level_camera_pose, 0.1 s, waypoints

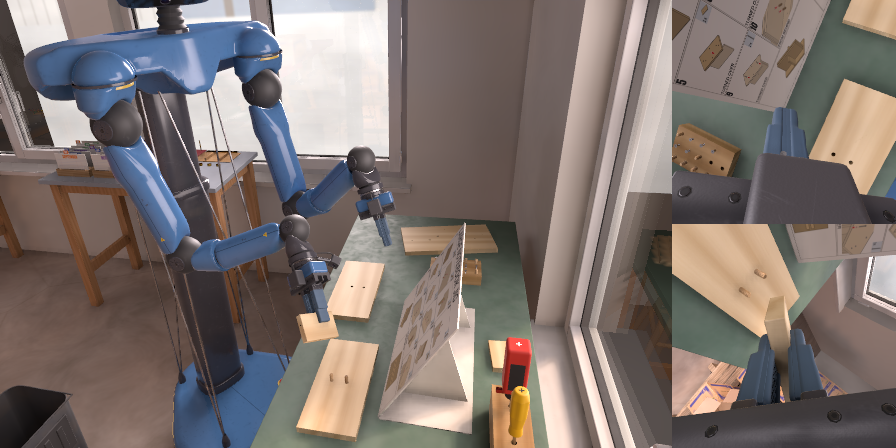R -77 697 897, 25 65 -72, 67 -65 -36, 14. L 98 640 1136, 26 88 -40, -95 30 3, 0. Base. Camera 1648, -3 46 89, 100 6 0
R481674474525565428567435464014 L525660534526588460405530503000 B500500500

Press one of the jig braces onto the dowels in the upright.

R482676471513577438553441439000 L529661540537587467408538498000
